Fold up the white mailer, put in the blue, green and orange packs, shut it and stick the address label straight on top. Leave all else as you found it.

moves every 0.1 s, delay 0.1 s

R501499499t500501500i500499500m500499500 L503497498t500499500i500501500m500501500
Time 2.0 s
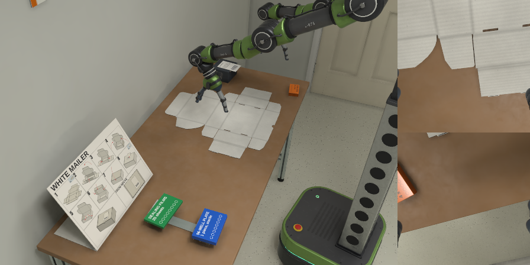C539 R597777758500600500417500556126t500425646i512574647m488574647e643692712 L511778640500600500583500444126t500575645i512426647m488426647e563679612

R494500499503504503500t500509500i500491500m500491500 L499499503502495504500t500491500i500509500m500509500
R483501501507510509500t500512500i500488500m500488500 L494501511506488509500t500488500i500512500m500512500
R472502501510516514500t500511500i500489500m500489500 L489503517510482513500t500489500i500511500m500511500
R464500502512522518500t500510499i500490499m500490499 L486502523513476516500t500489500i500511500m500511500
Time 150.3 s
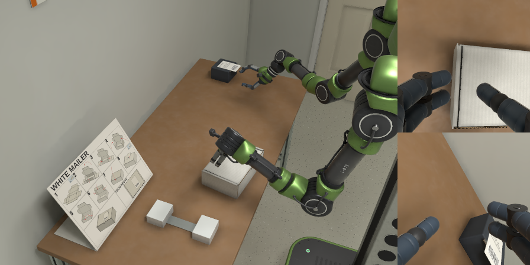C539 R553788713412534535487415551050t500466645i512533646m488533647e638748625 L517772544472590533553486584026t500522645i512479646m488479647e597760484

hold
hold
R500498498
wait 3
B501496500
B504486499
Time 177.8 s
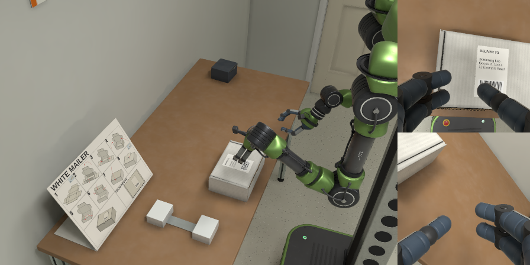C539 R588780607420550533485430570025t500478645i512520646m488520646e716743600 L537767544467590527538486591027t500523646i512479646m488478647e621763496

hold
hold
hold
hold
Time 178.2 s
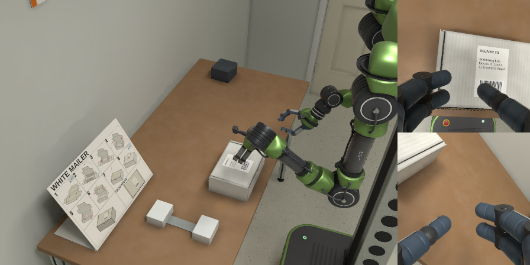C539 R588780607420550533485430570025t500478645i512520646m488520646e716743600 L537767544467590527538486591027t500523646i512479646m488478647e621763496

done
